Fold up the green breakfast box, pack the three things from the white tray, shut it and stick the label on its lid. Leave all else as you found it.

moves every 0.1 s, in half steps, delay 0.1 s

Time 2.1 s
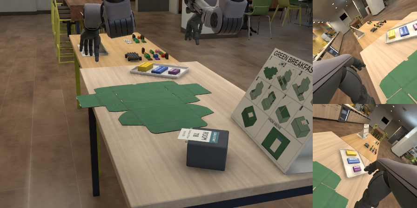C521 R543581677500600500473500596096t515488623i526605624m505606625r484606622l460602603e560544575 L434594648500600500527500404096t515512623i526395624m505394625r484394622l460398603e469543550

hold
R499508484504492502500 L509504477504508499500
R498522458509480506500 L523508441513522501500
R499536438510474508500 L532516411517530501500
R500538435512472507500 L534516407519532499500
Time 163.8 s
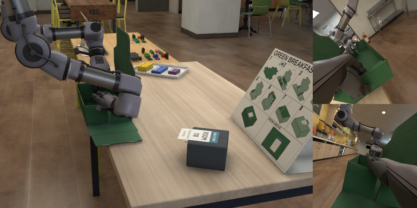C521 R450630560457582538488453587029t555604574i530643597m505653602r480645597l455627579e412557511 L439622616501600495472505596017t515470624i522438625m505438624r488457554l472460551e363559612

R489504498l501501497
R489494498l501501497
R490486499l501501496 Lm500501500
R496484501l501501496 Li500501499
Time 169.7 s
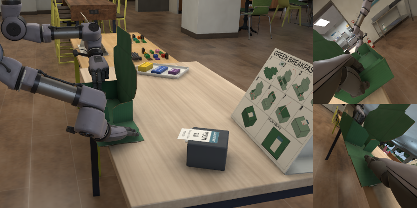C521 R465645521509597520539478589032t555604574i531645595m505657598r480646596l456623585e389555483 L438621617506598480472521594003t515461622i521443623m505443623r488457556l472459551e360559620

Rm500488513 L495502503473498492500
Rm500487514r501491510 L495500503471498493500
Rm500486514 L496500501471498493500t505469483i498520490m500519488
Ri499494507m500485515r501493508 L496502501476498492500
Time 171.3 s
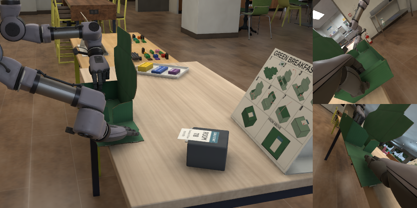C521 R464645521510597522539476589030t555604574i530643597m505655601r480644598l456623585e389554483 L439621617503600492469509595003t514462623i521444623m505444623r488457555l472459551e361559615

Ri499492508m500481517
Ri499492508m500481517
Ri499492509m500481517 L493500500
L490500499
Ri499493508
Ri499494507m500480518r501494506
hold
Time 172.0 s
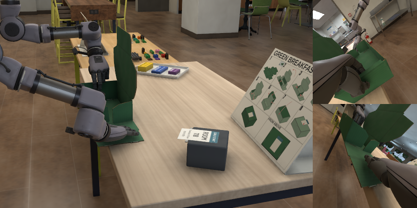C521 R464645521510597522539476589029t555604574i530643598m505654601r480644598l456623585e389554483 L438621617503600492469509595003t514462623i521444623m505444623r488457555l472459551e360559614

Ri499494506
L493502500501500502500
L493506500
Rr501494505 L493510500504500502500
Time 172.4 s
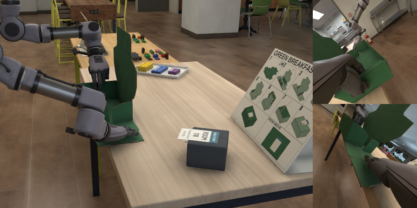C521 R465645521510597522538476589029t555604574i530643598m505654601r480644598l456623585e389554483 L438621617503600492469509595003t514462623i521444623m505444623r488457555l472459551e360559614

Rm500479518r501495505 L493514500
L493518500504502502500
hold
Ri499495505 Lt506464478i499515493m500515492
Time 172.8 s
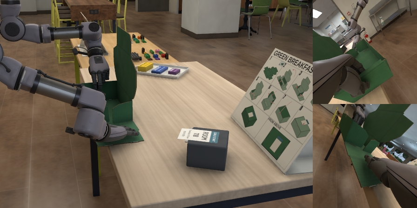C521 R464645521510597522538476589029t555604574i530643598m505654601r480644598l456623585e389554483 L438622617502600494470506595002t515462623i521444623m505444622r488457555l472459551e361559613

hold
hold
hold
Rm500478519 L493518497501498502500t505468482i499515494m500515493
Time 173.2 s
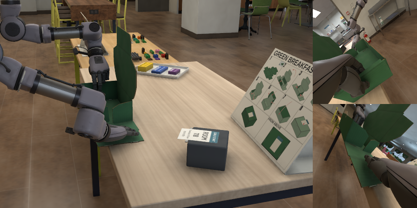C521 R464645521510597522538476589029t555604574i530643597m505654601r480644598l456623585e389554483 L438622617502600495470506595002t515460622i521443623m505443623r488457555l472459551e361559613

L493522497t504475488i499511496m500511496
L493524497t503480491i499508497m500508497
Rr501496505 L492526498t503483494i499507498m500507498
L492526498t502486495i500505498m500506498
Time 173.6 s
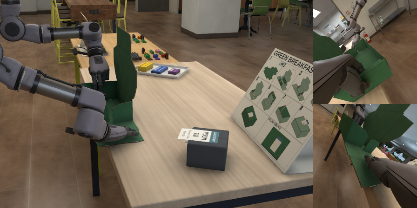C521 R464645521510597522539476589029t555604574i530643597m505654601r480644598l456623585e389554483 L438622617503600495470505595003t515461622i521443623m505443623r488457555l472459551e361559612

Ri499496505 Lt502487495m500505498
Rm500477519r501496504 Lt502488496i500504499m500504499
Lt501489496i500503499
Ri499496504 Lt501489497m500503499
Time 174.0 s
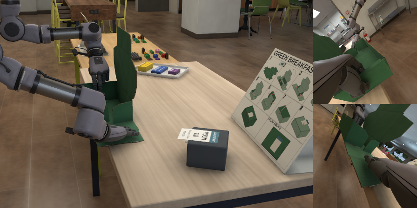C521 R464645521510597522539476589030t555604574i530643597m505654601r480644598l456623585e389554483 L439623617504600496470505595005t515462622i521443623m505443623r488457555l472459551e361559612

Ri499495505 Lt501490497
Ri499496504 L492524498i500502500
Lt501490497
Rm500476520 L490526499
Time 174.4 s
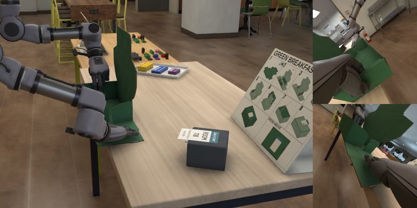C521 R464645521510597522538476589030t555604574i530643597m505654601r480644598l456623585e389554483 L439623617504600496470505595005t515463623i521443624m505443623r488457554l472459551e361559612

Rr501497504 L490528499m500502499
hold
hold
Rr501496504
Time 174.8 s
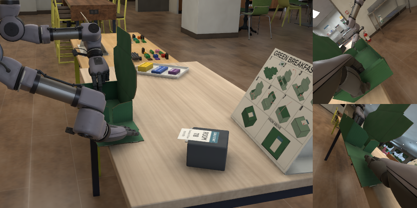C521 R464645521510597522539476589030t555604574i530643597m505654601r480645598l456623585e389554483 L439623617505600496470505595006t515464623i521443624m505443623r488457554l472459551e361559612

hold
hold
R482510491m500475521r501497503 L490526499
R482496491 L491524497
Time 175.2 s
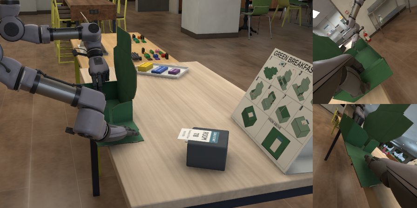C521 R464644521510597522539476589029t555604574i530643597m505654602r480644598l456623585e389554483 L439623617505600497470505595006t515464623i521443624m505443623r488457554l472459551e361559612

R483488489 L489522495
R487482492488496508500i500500499r500501499
R497478499488490518500i500503497m500483513r500503497
R506478506485486532500i500504496m500487509 L489522495
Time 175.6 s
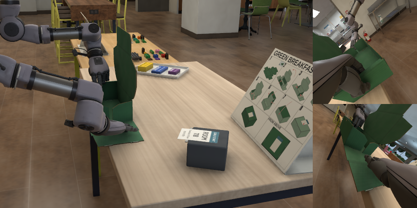C521 R463640521506598518538481591022t555604574i530640600m505642613r480642600l456623585e385554481 L439623617504600497470505595006t515464623i521443624m505443623r488457554l472459551e361559611

R511478509484482537500m500491505
R509476511484482537500m500494503
R509476513484482537500m500502499
R510478515486482536500m500506497
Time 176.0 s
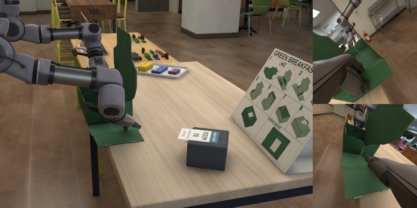C521 R465634523481598509529497596020t555604574i530643597m505634618r480644598l456623585e395556486 L439623617504600496470505595006t515464623i521443624m505443623r488457554l472459551e361559611

R508482523488480537500m500508495
R502488535490482536500m500512489
R494492545491484530500m500512488 L489522495
R486494548494486523500m500508492
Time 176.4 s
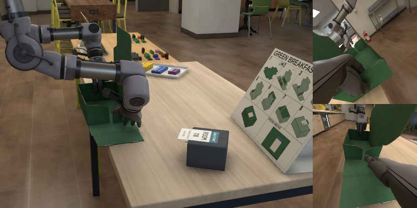C521 R466630529456590497514510598026t555604574i530643597m505647609r480644598l456623585e410557498 L439623617504600496470505595006t515464623i521443624m505443623r488457554l472459551e361559611

R473490542497494514500m500505495
R460486541499502506500m500502498
R449486539499512503500
R452486539500520500500
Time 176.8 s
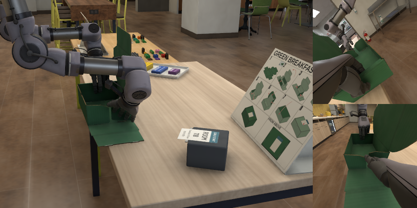C521 R459627539448585494511513599029t555604574i530643597m505653603r480644598l456623585e411558508 L439623617504600496470505595006t515464623i521443624m505443623r488457554l472459551e361559611

R458490542500524500500m500501499
R465496548500528500500
R472498545500524500500
R476494540500516500500m500501499
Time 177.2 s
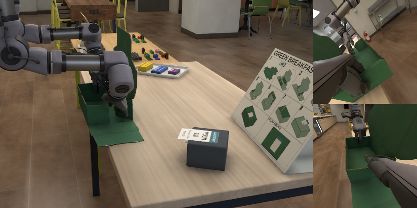C521 R451625549448585504530513595029t555604574i530643597m505653602r480644598l456623585e396559511 L439623617504600496470505595006t515464623i521443624m505443623r488457554l472459551e361559611

R478492536500512500500
R479494533500510500500m500501498
R486496519500506500500m500500499
Rr500501499
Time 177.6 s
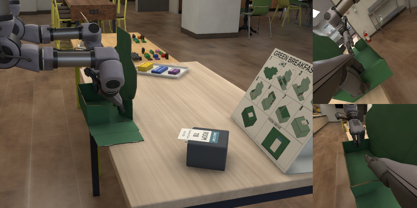C521 R447624557449585509538513592030t555604574i530643597m505654601r480644598l456623585e388559518 L439623617504600496470505595006t515464623i521443624m505443623r488457554l472459551e361559611

R498502497m500500501
hold
Rm500499501r500501499
hold
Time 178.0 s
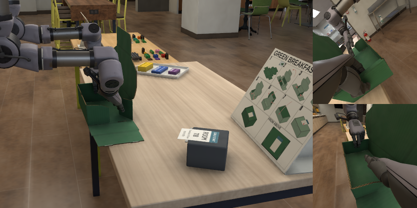C521 R447624557449585509538513591030t555604574i530643597m505654602r480645598l456623585e388559518 L439623617504600496470505595006t515464623i521443624m505443623r488457554l472459551e361559611

Rm500500499r500501498
Rm500500499r500502497
Rr500501498
hold
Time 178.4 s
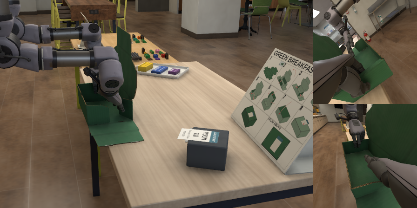C521 R447624557449585509538513591029t555604574i530643597m505653602r480645597l456623585e388559518 L439623617504600496470505595006t515464623i521443624m505443623r488457554l472459551e361559611

hold
R496500498r500500501
hold
hold
hold
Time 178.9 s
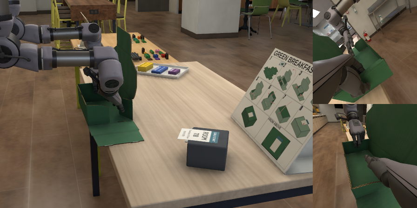C521 R447624557449585509538513591029t555604574i530643597m505653602r480645597l456623585e388559518 L439623617504600496470505595006t515464623i521443624m505443623r488457554l472459551e361559611

R502498499504504499500r500499500 L487526492496498508500
R509498496506504498500 L485530488495498511500
R523504466503492498500r500501498 L483530489495498511500
R534510436502480499500r500501498 Lt502489496
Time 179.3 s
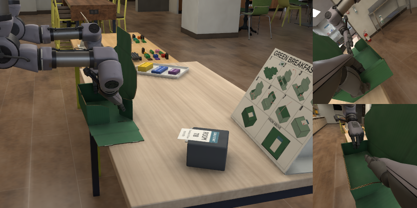C521 R448623558450586512540511591029t555604574i530643597m505653602r480643599l456623585e388559517 L439623616503600496469505595006t515465623i521443624m505444623r488457554l472459551e361559611

R538508424500472500500m500501500r500502498
R540506430500468500500r500501500
R544510437498472501500
R545514441498478501500r500499501
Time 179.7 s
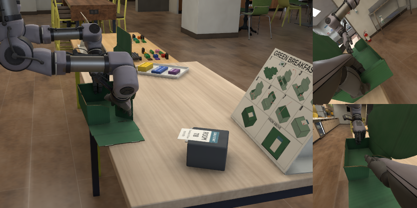C521 R456625544449586503521510597029t555604574i530643597m505654602r480645596l456623585e402559508 L439623616502600496469505595006t514465623i521444624m505444623r488457553l472459551e361559611

R527512451496494501500
R502508460492510503500
R460496469489522505500
R428480476484530506500
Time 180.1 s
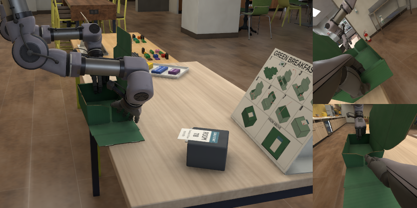C521 R463627533448585497516513598030t555604574i530643597m505654602r480644598l456623585e412557503 L439623616502600496469505595006t514465623i521444624m505444623r488457553l472459551e361559611

R412474480483532507500
R417474483486532507500
R430480499488526508500
R446486519492518506500
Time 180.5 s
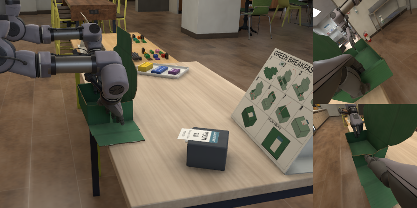C521 R447622529444583501537525589030t555604574i530643597m505654602r480644597l456623585e390558494 L439623616502600495469505595006t514465623i521444624m505444623r488457553l472459551e361559611

R460492541495510503500
R466500549 L484528491
R462502544
R458502531
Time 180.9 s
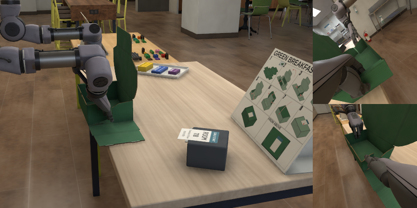C521 R438620537442581502545529584030t555604574i530643597m505654602r480644597l456623585e379558502 L439623616502600496469505595006t514465623i521444624m505444623r488457553l472459551e361559611

R472502512
hold
hold
hold
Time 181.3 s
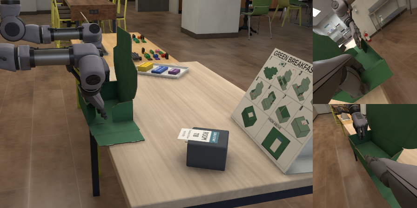C521 R433620542442581502545529585030t555604574i530643597m505654602r480644597l456623585e374557508 L439623616502600496469505595006t514465623i521444624m505444623r488457553l472459551e361559611

hold
R500500493
R521500474
R540500452
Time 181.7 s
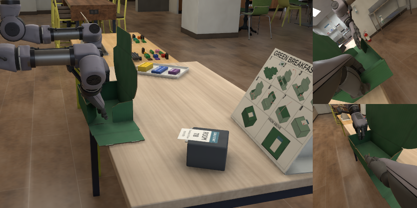C521 R434620541442581502544529585030t555604574i530643597m505654602r480644597l456623585e374557508 L439623616502600496469505595006t514465623i521444624m505444623r488457553l472459551e361559611

R535498431
R517500424
R502502448
hold
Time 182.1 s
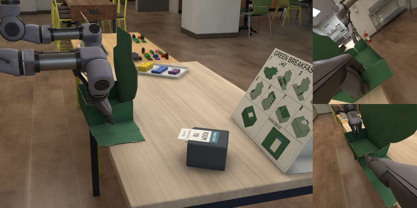C521 R440620527442581502544530585030t555604574i530643597m505654602r480644597l456623585e382557493 L439623616502600496469505595006t514465623i521444624m505444623r488457553l472459551e361559611

R496500498
hold
hold
hold
R495502496
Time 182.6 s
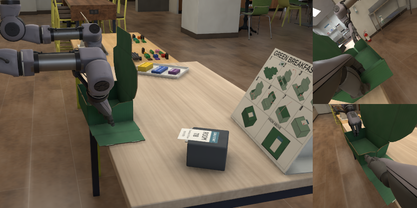C521 R440620527442581502544529585030t555604574i530643597m505654602r480644597l456623585e382556490 L439623616502600496469505595006t514465623i521444624m505444623r488457553l472459551e361559611

hold
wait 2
R478514478504506488500
R462526461509510474500
R453530452512512471500
